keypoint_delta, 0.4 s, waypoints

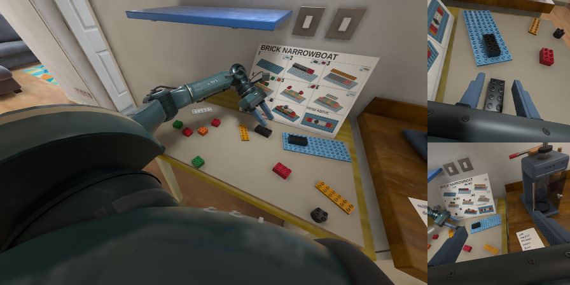R 415 35 -21, 32 38 87, 93 5 -37, 110. L 207 345 443, 59 60 -53, -67 1 -74, 46. Base. Head 41 47. Camera 423, 0 73 68, 100 0 0

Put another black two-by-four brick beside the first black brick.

R500500500 L497542498502500501501500502 B500500500 E499500
